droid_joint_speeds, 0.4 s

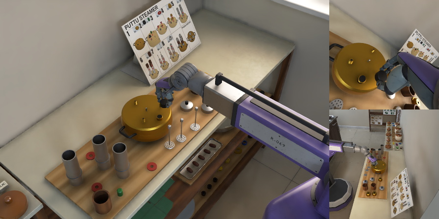R joints -17 89 100 -8 -53 12, 714 201 148, 0 -1 -100, 99 13 0, 26, tips 15 26 122, 24 67 123, 6 67 123, -8 28 64, -17 31 56. Torso joints 700. Base. Camera -201 689 1148, 62 -33 -71, -48 -88 -1

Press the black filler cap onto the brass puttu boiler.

[-0.14, -0.02, -0.028, -0.06, 0.00, 0.09, 0.88, 0.000, 0.000, 0.000, 0.000, 0.000, 0.000, 0.000, 0.000, 0.000, 0.000, 0.000, 0.000, 0.000, 0.000, 0.000, 0.000, 0.000, 0.000, 0.000]
